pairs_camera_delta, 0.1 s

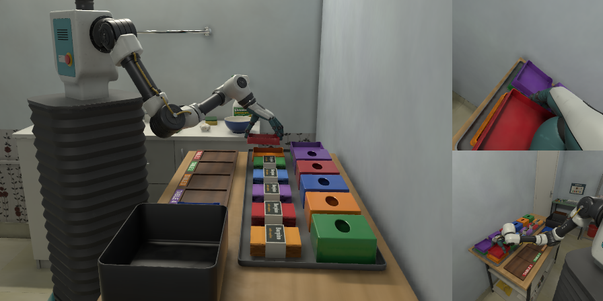R 145 -54 1633, 1 96 28, 100 1 -7, 96, tips 15 -19 119, 22 111 122, 4 109 124, -13 110 120, -28 102 104. Base. Camera 486, -1 -96 -28

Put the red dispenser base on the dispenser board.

position x=-50 y=-8 z=-3 rotation rx=+0.0 ry=-0.1 rz=+0.1 thumb thumb_x=-1 thumb_y=+9 thumb_z=+2 index index_x=-1 index_y=-11 index_z=+4 middle middle_x=+0 middle_y=-5 middle_z=+1 ring ring_x=+0 ring_y=-3 ring_z=+1 little little_x=+0 little_y=+0 little_z=+0 | base forward=+0 left=+0 turn_left=+0.0
